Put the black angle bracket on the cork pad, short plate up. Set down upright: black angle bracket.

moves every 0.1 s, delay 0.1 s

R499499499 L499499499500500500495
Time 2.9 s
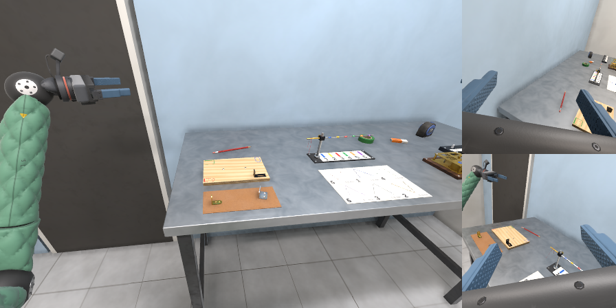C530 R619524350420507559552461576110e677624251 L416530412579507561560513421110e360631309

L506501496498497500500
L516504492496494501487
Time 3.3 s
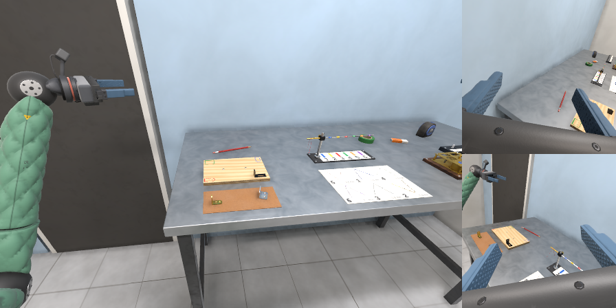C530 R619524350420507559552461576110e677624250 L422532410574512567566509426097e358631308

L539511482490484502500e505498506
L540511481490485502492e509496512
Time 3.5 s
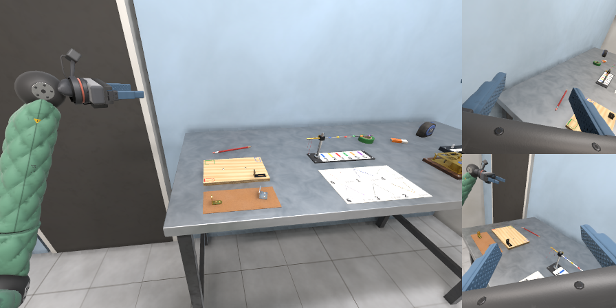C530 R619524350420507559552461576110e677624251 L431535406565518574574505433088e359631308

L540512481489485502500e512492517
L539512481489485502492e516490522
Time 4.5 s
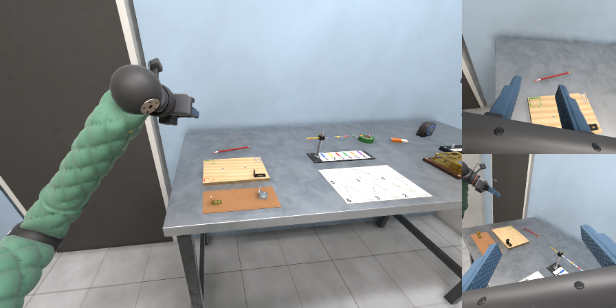C530 R619524350420507559552461576110e677624251 L473549387516553584599496484048e372605334

L534514482490486502500e518442530
L530513485491488502500e521450526
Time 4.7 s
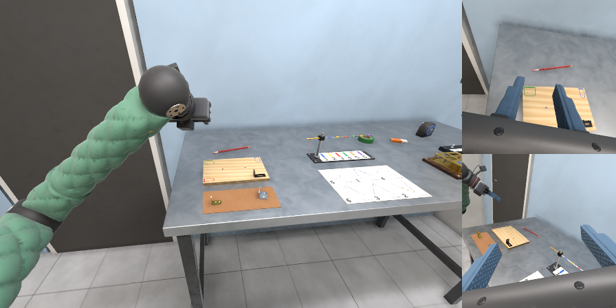C530 R619524350420507559552461576110e677624251 L481552384505559581600497496040e374592340

L526511487492490502492e520450522
L528512485493491501500e516439519
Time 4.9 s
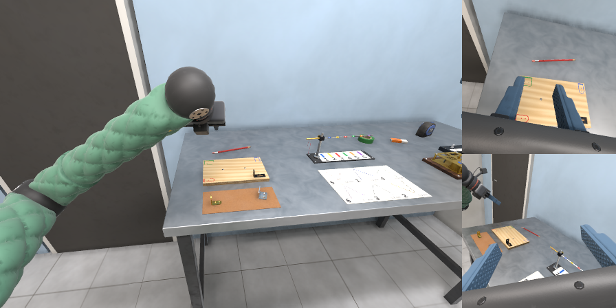C530 R619524350420507559552461576110e676624250 L486555381498563578600498503032e377583344

L535515483493492501496e523434519
L538517483495494500500e527438517
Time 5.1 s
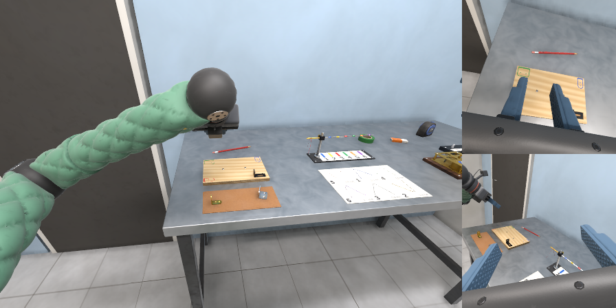C530 R619524350420507559552461576110e677624250 L494558378493566575599500510028e380568347

L540520484e530443513
L540522485e531448511
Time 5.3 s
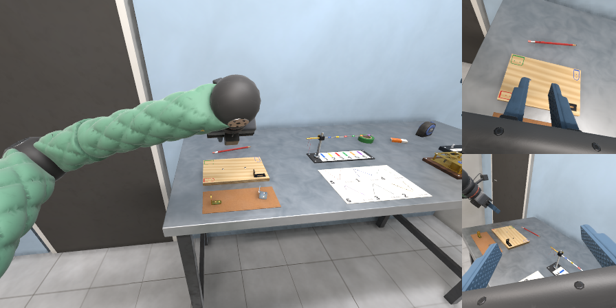C530 R619523350420507559552461576110e677623251 L502562375490567573599500513028e385555350

L539524487499501500500e535448509
L536528490e537449507
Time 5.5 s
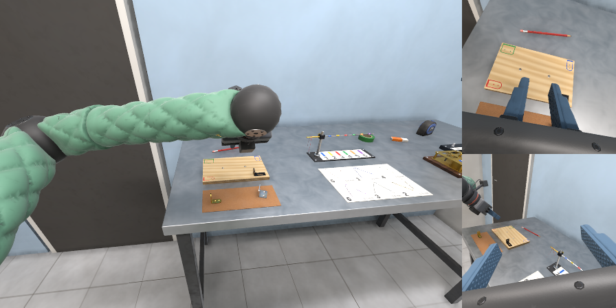C530 R618523350420507559552461576110e677623251 L510567372490567573599500513028e391545351

L531535493e536453504
L522532498e529463502
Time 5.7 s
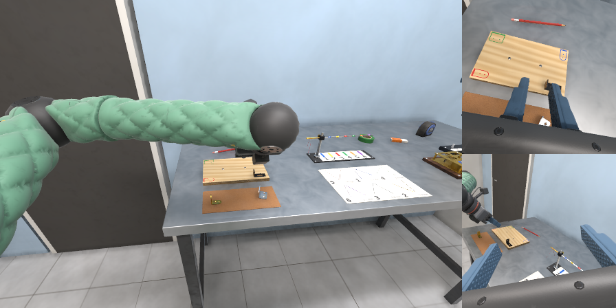C530 R618524350420507559552461576110e676624251 L517575371490568573599501513028e397534352

L512527502e522472500
L503517502e513485500
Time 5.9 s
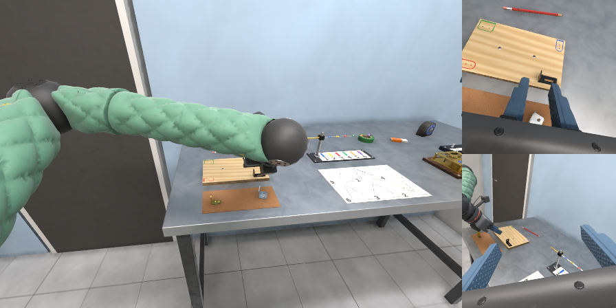C530 R618524350420507559552461576110e676623251 L520581372490568573599500513028e401528351

L499507500e508496501
hold
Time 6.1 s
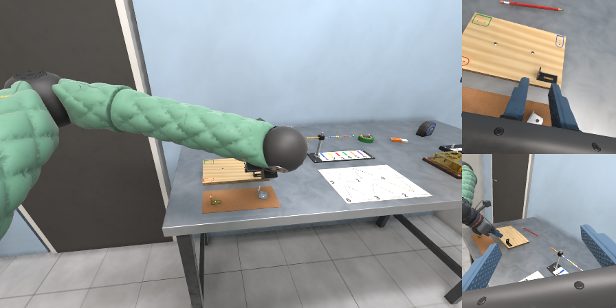C530 R618524350420507559552461576110e676623251 L520583372491568573599500512028e401526351

L500499499
hold
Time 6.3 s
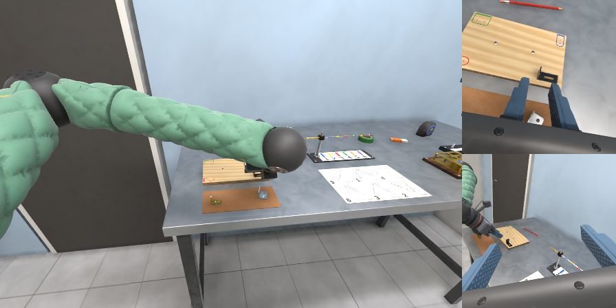C530 R618524350420507559552461576110e677623251 L520583372491568573599500512028e401526351

hold
hold
L498498498
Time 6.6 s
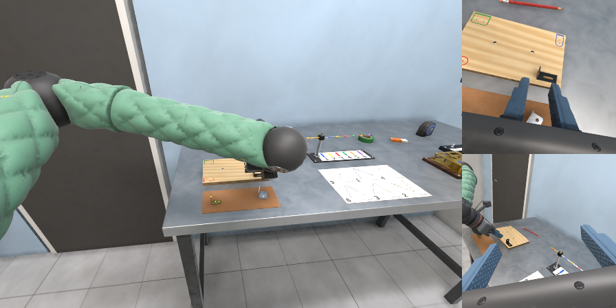C530 R618524350420507559552461576110e676623251 L520583372491568573599500512028e401526351

hold
hold
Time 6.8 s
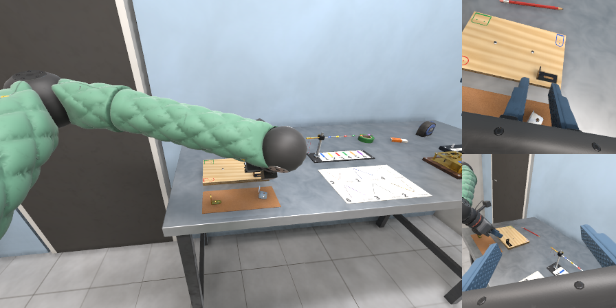C530 R618524350420507559552461576110e676623251 L520583372491568573599500512028e401526351

hold
L499509509
L498518519500501500500
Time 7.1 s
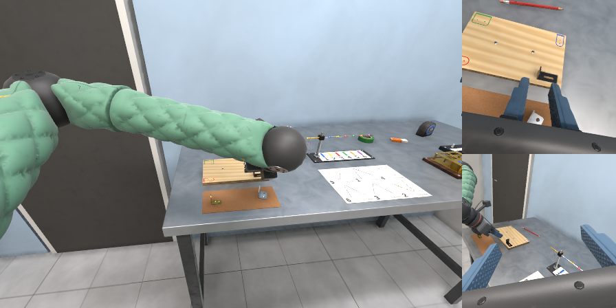C530 R618524350420507559552461576110e676623251 L520583372491568573599500512028e401527351

L497524524
L497522523500501499500
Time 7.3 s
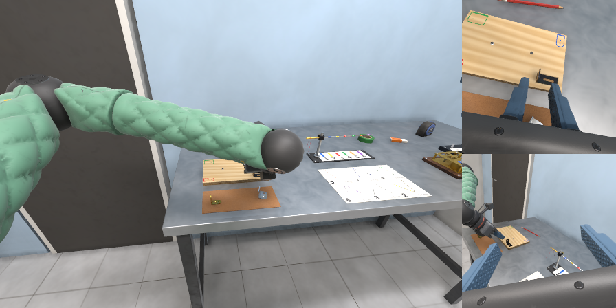C530 R618524350420507559552461576110e676623251 L520588377491568573599500511028e400531352

L498518518500501499500
L498511512e505507503
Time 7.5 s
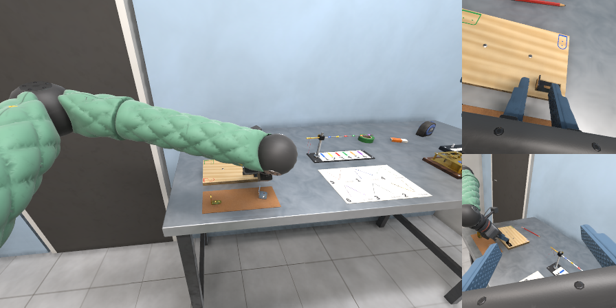C530 R618524350420507559552461576110e677623251 L520593382492569572599500511028e399534352

L499505505e507500502
Le507500502
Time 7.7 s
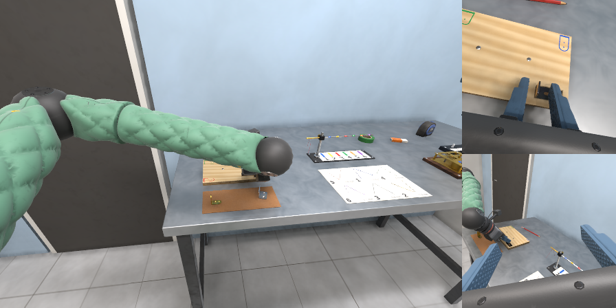C530 R618524350420507559552461576110e676624250 L519595384492568573599500511028e399534352

hold
L499499499500500500472
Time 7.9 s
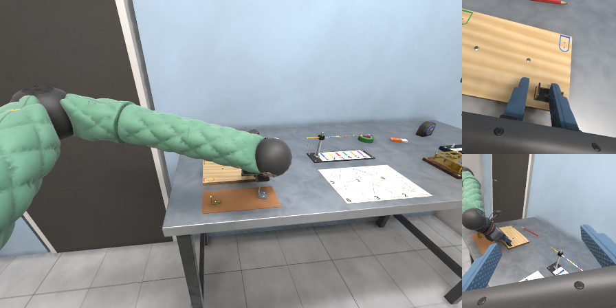C530 R618524350420507559552461576110e676623251 L519595384493568573599500511028e399534352

L499499499
hold
